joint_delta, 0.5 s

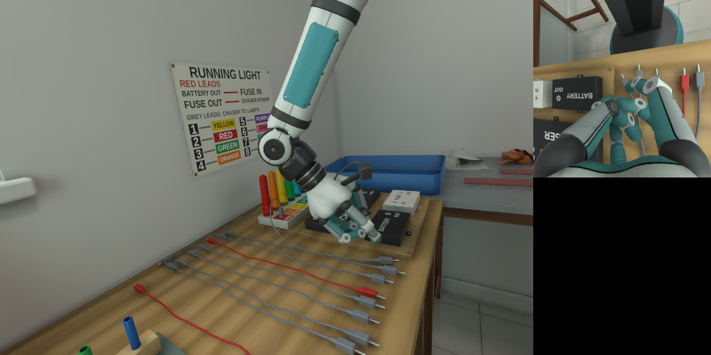R joints -9 46 102 -10 69 -13, 438 19 61, -57 -24 -78, 68 39 -62, 18, tips 0 29 99, 20 -6 146, 6 -9 116, -5 -10 116, -20 -6 147. Torso joints 659. Base. Camera 308 489 319, 59 -77 -24, -80 -58 -13

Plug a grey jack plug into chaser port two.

R476562468472517544501t500499501i500500500m489498490r511499490l500500500 B500500500
